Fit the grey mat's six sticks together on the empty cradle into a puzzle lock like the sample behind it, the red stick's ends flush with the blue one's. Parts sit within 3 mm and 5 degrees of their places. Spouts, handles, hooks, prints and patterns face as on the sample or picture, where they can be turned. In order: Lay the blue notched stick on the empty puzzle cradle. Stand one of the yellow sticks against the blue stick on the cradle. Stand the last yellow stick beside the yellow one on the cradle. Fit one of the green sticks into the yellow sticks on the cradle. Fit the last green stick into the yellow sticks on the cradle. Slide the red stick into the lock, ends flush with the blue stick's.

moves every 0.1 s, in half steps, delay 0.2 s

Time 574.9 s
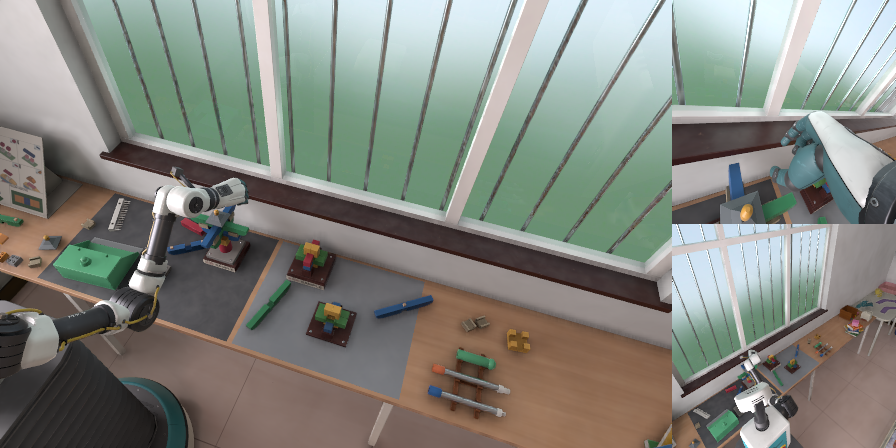C550 R428737475504589546580470552022t515521624i516572625m506543575r490540567l478539560e376750383

R395534549481484514500
R393534544482484513500
R389528539482484513500
R386522537481484510500
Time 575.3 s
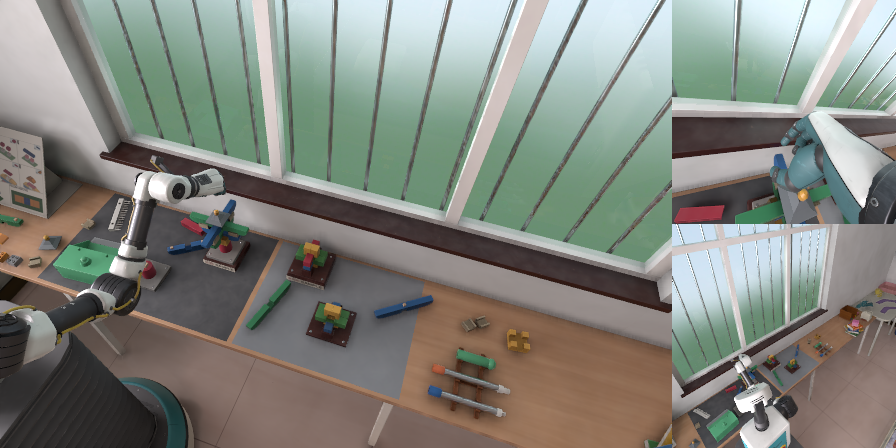C550 R408741484491592537576482562022t515521624i516572625m506543575r490540567l478539560e363747392

R384518532481482510500
R384518527480480507500
R401538514474482506500
R419560501467484502500
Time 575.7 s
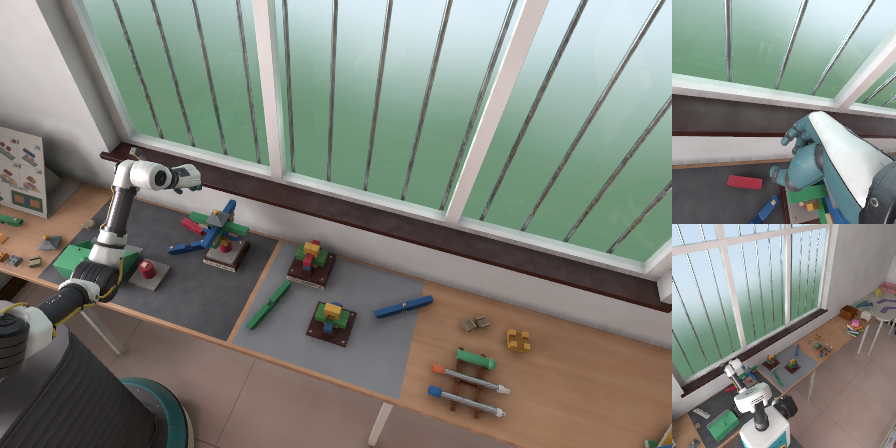C550 R385746491481595524569496572022t515521624i516572625m506543575r490540567l478539560e350742398

R444582490464486498500
R467594486465486492500
R500600500479488484500
R525600521496488479500
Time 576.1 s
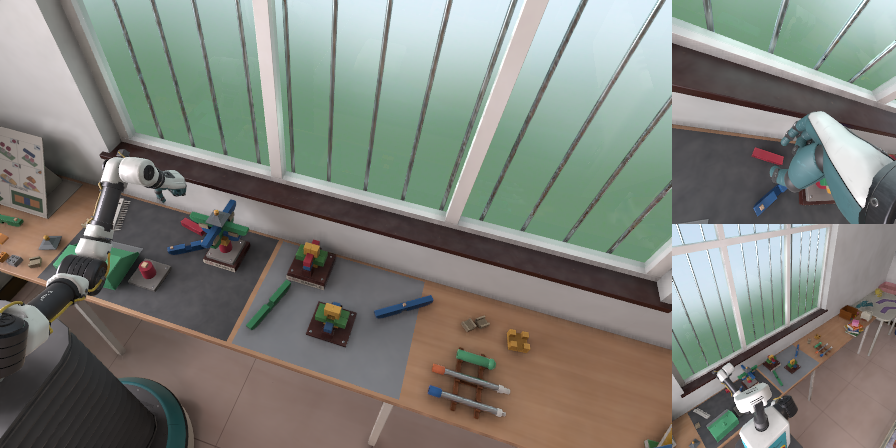C550 R371759490479598500561513578022t515521624i516572625m506543575r490540567l478539560e342738400

R534598530508486477500
R527592529512484479500
R518574521511486483500
R510550515510490487500
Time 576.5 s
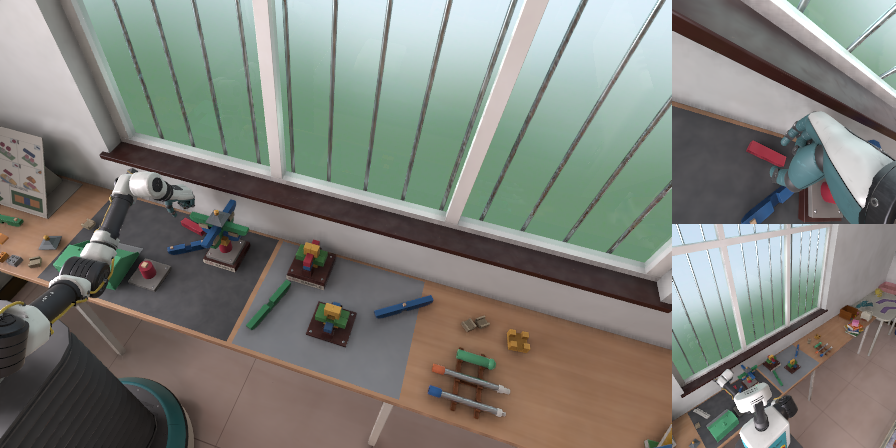C550 R376780493493600495555508583022t515521624i516572625m506543575r490540567l478539560e343740400

R503524506
R500508500504498497500
hold
hold
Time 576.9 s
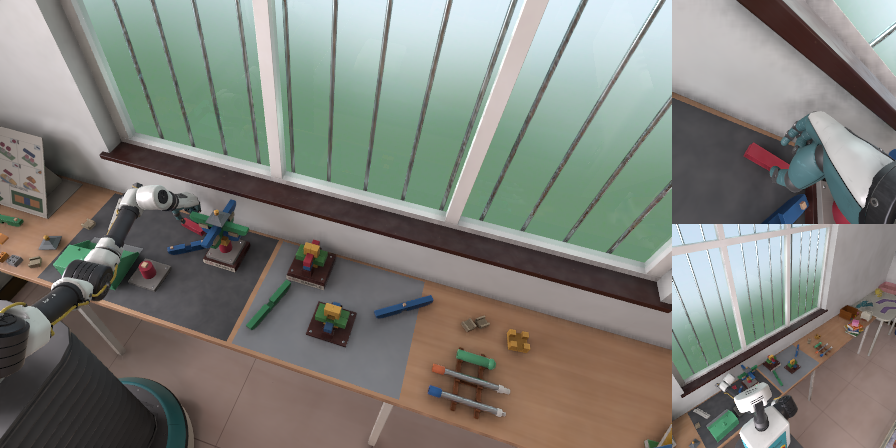C550 R378789496500600499550501586022t515521624i516572625m506543575r490540567l478539560e345741398

hold
hold
hold
R500496500
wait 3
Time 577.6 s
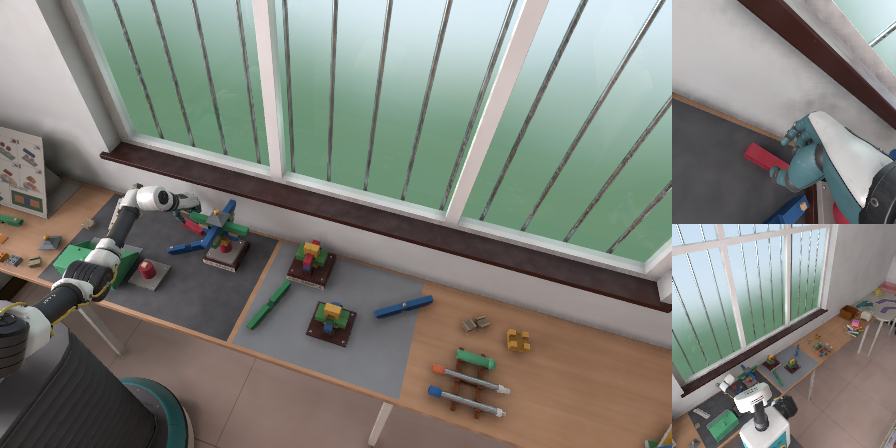C550 R378789496500600500550500587022t515521624i516572625m506543575r490540567l478539560e345742398

R497512498
R497530498
R497546496
R497548498
R497540498
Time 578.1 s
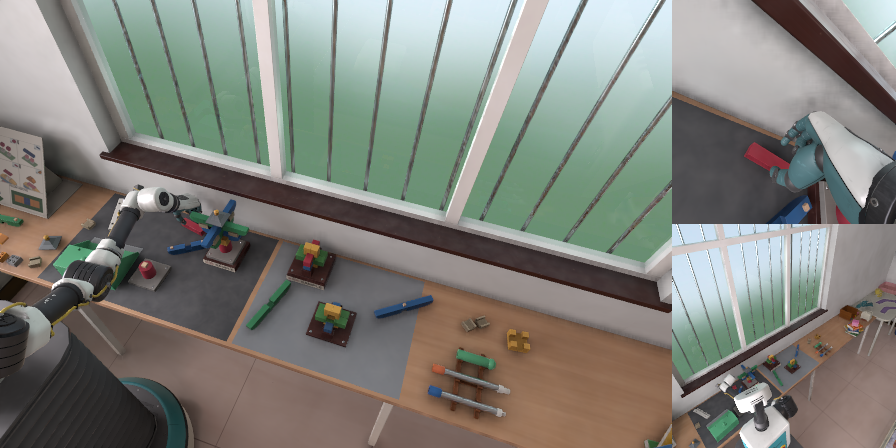C550 R378792496500600500550500587022t515521624i516572625m506543575r490540567l478539560e345742398

R497528498
R498512499
hold
hold
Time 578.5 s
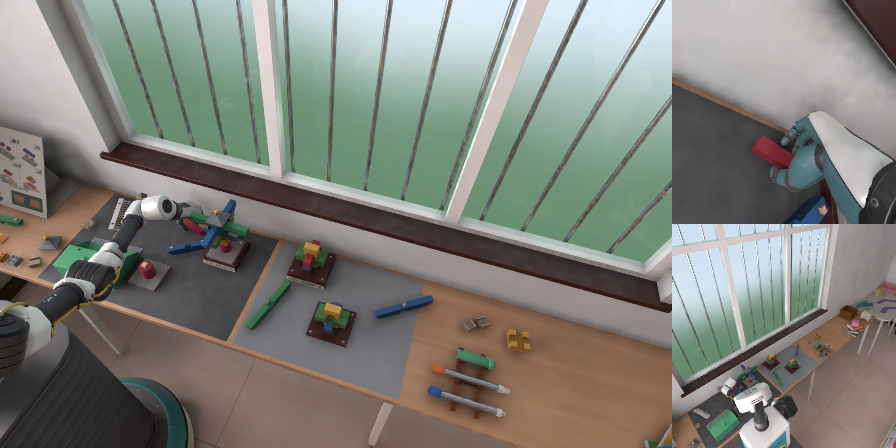C550 R378800496500600500550500587022t515521624i516572625m506543575r490540567l478539560e346741398

hold
Rt500505500i499497500
hold
hold
Rt500504500i500496500
